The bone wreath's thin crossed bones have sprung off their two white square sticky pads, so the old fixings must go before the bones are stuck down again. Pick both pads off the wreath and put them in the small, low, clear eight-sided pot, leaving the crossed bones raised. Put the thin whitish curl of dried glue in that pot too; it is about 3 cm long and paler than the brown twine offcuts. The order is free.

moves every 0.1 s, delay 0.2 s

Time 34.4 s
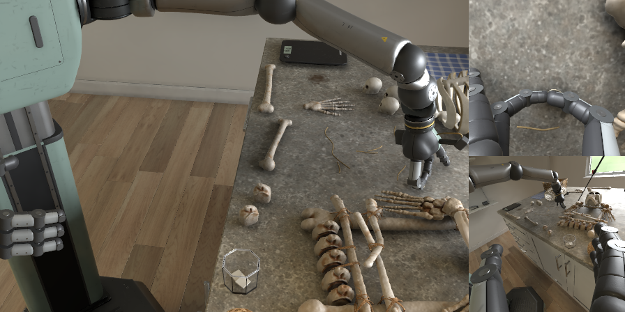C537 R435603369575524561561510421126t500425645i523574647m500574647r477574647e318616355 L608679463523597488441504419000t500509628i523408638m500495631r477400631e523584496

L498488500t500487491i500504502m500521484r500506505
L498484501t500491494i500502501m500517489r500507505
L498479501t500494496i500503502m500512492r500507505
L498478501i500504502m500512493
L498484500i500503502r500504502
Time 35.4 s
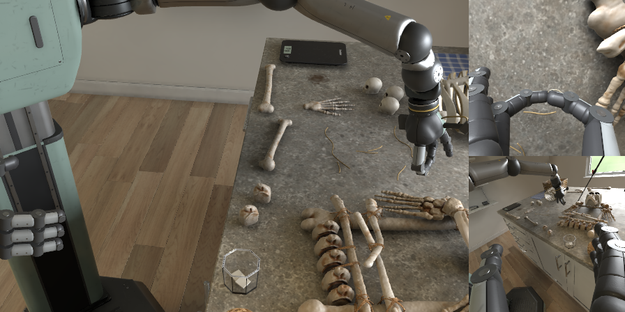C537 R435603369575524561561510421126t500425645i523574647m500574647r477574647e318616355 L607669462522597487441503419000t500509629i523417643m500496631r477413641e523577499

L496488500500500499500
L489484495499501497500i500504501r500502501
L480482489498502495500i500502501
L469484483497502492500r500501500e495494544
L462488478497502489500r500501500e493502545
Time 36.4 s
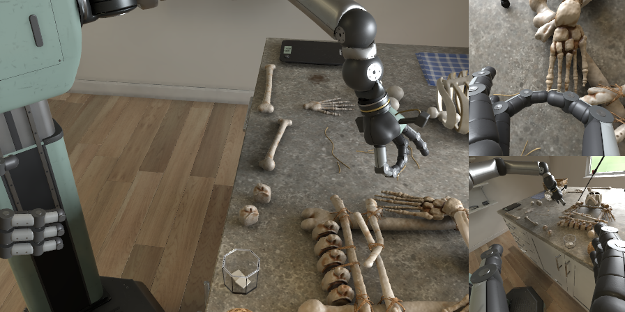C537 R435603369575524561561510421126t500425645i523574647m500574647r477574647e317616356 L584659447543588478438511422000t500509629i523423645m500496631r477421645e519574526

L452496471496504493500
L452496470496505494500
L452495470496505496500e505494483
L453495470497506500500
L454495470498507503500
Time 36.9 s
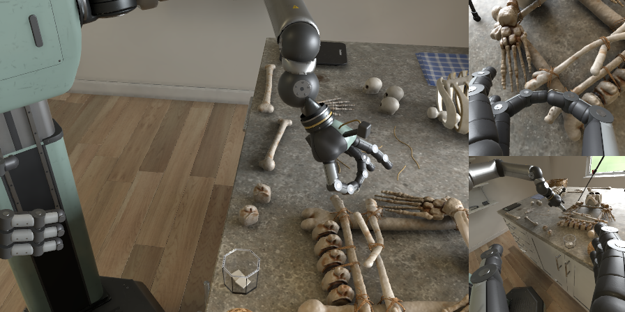C537 R435603369575524561561510421126t500425645i523574647m500574647r477574647e318616355 L558656432553579468435514426000t500509629i523423645m500496631r477422645e519576527

L454496471498508505500
L455496472498508506500
L455497472498508506500
L454498471499508505500e504492466
L453498470499507503500e502491463
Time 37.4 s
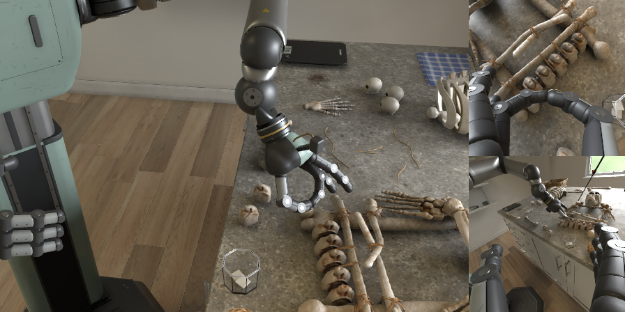C537 R434603369575524561561510421126t500425645i523574647m500574647r477574647e318616355 L534654416543580458425506435000t500509629i523423645m500496631r477422645e522573516

L452498469498507502500e501493459
L457501473498506502500
L463504477499505501500
L474507485499504501500
L486508492
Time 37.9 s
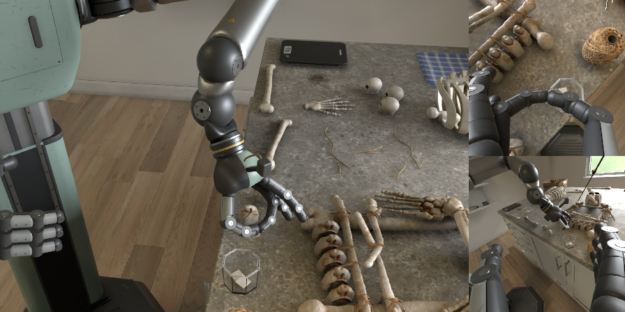C537 R434603369575524561561510421126t500425645i523574647m500574647r477574647e318616355 L509655400533581452417501444000t500509629i523423645m500496631r477422645e522569497

L495506498t500492495m500513491
Lt500493495m500512492
hold
Lt500493496
hold
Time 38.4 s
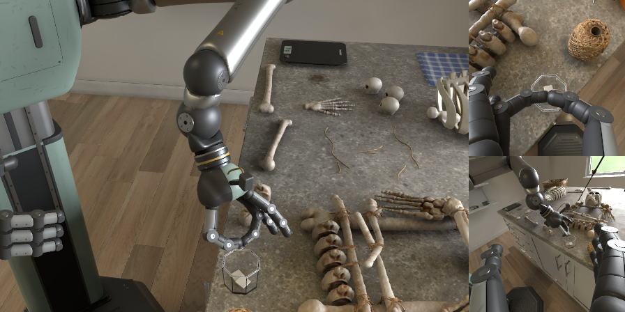C537 R434603369575524561561510421126t500425645i523574647m500574647r477574647e318616355 L504658397531581451415500447000t500509629i523423645m500496631r477422645e522571489

hold
hold
L501500501
hold
hold
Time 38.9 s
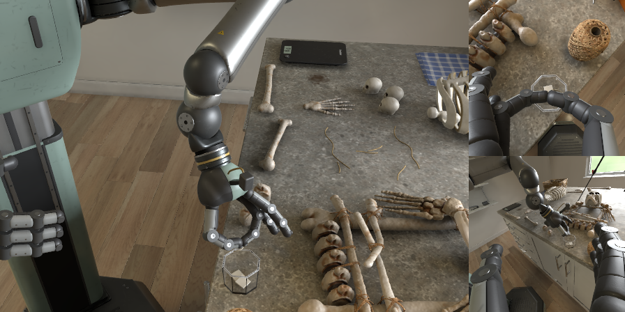C537 R434603369575524561561510421126t500425645i523574647m500574647r477574647e318616355 L504658397531581450415500447000t500509629i523423645m500496631r477422645e522571489

L499501501
L499508501
L499516501
L499518501
L499514501t500495497i500492496m500508495r500493497
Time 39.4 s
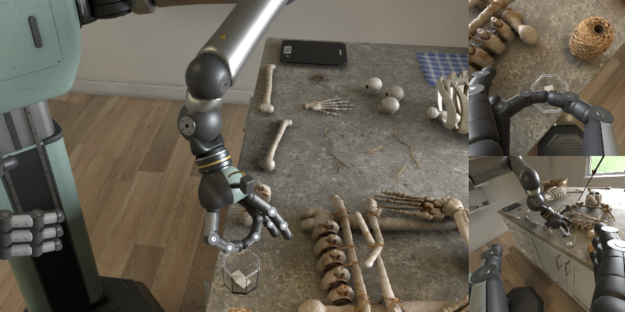C537 R434603369575524561561510421126t500425645i523574647m500574647r477574647e318616355 L504660397531581451415500447000t500509629i523423645m500496631r477422645e522572489

L499507501t500498499i500484491m500502498r500486493
L499502501t500502500i500483491m500497500r500486492
Lt500505500i500484490m500494499r500484489
Lt500509501i500489492m500491500
Lt500508500m500492500r500491493
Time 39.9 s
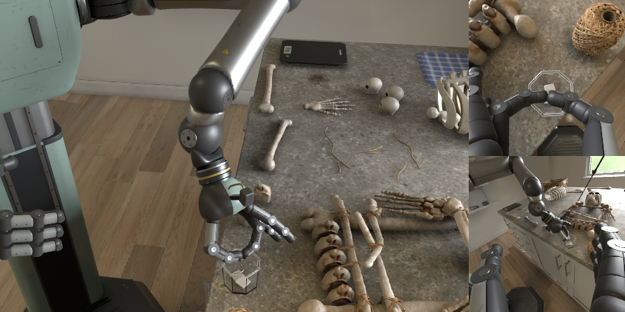C537 R434603369575524561561510421126t500425645i523574647m500574647r477574647e318616355 L504666396531581450415500447000t500510629i523407637m500494631r477409638e522575488

Lt500505500i500496496m500494500r500495496
Lr500497497
Li500498498
Li500496496
Li500496496
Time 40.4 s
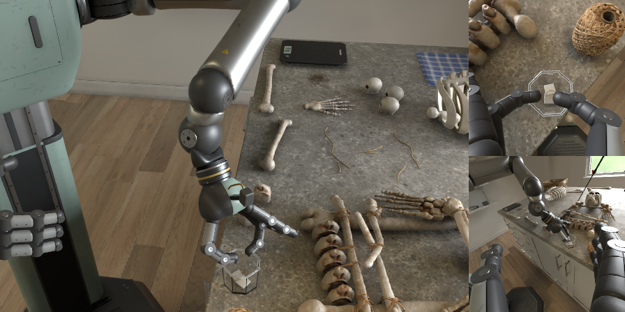C537 R434603369575524561561510421126t500425645i523574647m500574647r477574647e318616355 L504666396531581450415500447015t500517629i523401632m500485631r477399630e522575488

Lr500498498
Li500496496
Li500496496
Lr500498498
Lt500501500m500498500r500495496
L499495502t500505500m500495500
L498489503t500508500m500491500
L497479505t500511500m500489500
L495471507t500512500m500488500r500498498e499482504
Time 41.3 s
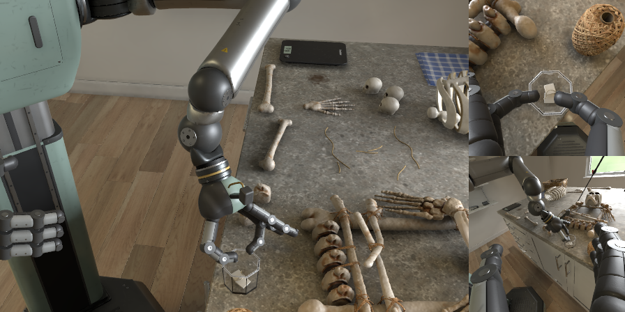C537 R434603369575524561561510421126t500425645i523574647m500574647r477574647e318616355 L504664397531581450415500447021t500520629i523401632m500482631r477400631e522575489

L491464512t500512504m500488504e498476506
L488460517t500512507m500489508
L487459520m500492507r500497498
L487459521
L487461521r500498498
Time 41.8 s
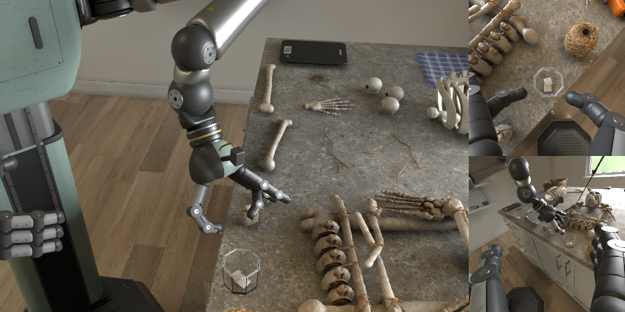C537 R434603369575524561561510421126t500425645i523574647m500574647r477574647e318616355 L500647403531581450415500447054t500536633i523401632m500464636r477400631e522566492

L488463519t500500501e494473511
L490472515e494474509
L493481510e495481506
L496492505t500501500e498491503
L499497501t500501500
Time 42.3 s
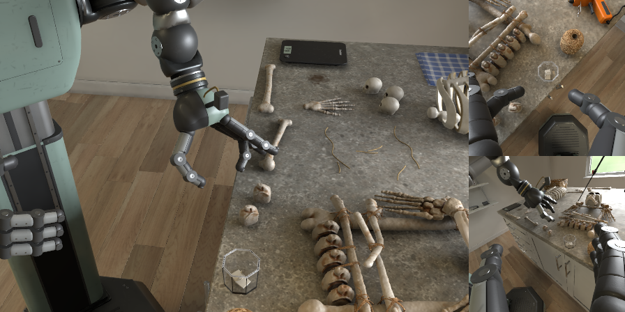C537 R434602369575524562561510422126t500425645i523574647m500574647r477574647e318616355 L494629412531581450415500447060t500539637i523401632m500462639r477397629e519553499

hold
hold
hold
hold
hold
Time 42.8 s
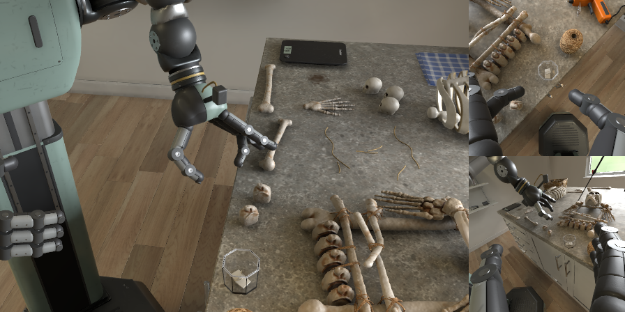C537 R434603369575524561561510421126t500425645i523574647m500574647r477574647e318616355 L494628412531581451415500447061t500540637i523401632m500462639r477397629e518550500

hold
hold
hold
hold
hold
